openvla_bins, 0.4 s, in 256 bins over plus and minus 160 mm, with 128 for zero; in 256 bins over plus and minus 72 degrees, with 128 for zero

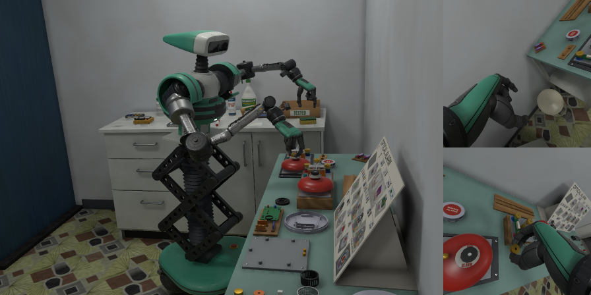R 289 23 1813, 7 96 27, 72 13 -68, 17, tips 15 31 124, 24 64 125, 6 63 124, -10 43 56, -22 42 51. L 433 -215 2293, 7 96 27, -83 -9 55, 41, tips 15 -9 125, 15 -85 126, 6 -43 74, -10 -40 66, -21 -39 59. Base. Camera 648, -7 -96 -28

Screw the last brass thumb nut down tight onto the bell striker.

143 104 187 124 80 114 7 128 128 128 128 128 128 128 128 128 128 128 128 128 128 128 128 128 128 128 128 128 107 128 128 128 128 128 128 128 128 128 128 128 128 128 128 128 128 128 128
